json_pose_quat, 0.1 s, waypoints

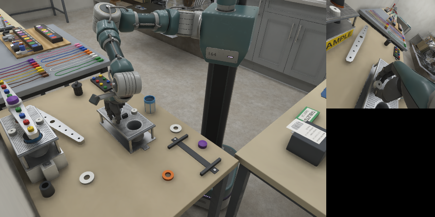R 503 -271 892, -1 0 -100, -50 -86 1, 19, tips 15 27 125, 24 61 126, 6 61 126, -10 43 56, -22 42 51. Base. Camera 1062 175 1458, -73 -33 -60, -40 91 -1
{"arm": {"position": [0.503, -0.271, 0.892], "rotation": [0.002, 0.966, -0.260, -0.005], "gripper": 0.019, "thumb": [0.015, 0.027, 0.125], "index": [0.024, 0.061, 0.126], "middle": [0.006, 0.061, 0.126], "ring": [-0.010, 0.043, 0.056], "little": [-0.022, 0.042, 0.051]}, "base": [0.000, 0.000, 0.000]}

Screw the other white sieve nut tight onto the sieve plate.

{"arm": {"position": [0.504, -0.269, 0.898], "rotation": [0.002, 0.985, -0.175, -0.005], "thumb": [0.015, 0.026, 0.124], "index": [0.024, 0.061, 0.125], "middle": [0.006, 0.062, 0.125], "ring": [-0.011, 0.043, 0.056], "little": [-0.022, 0.041, 0.051]}}
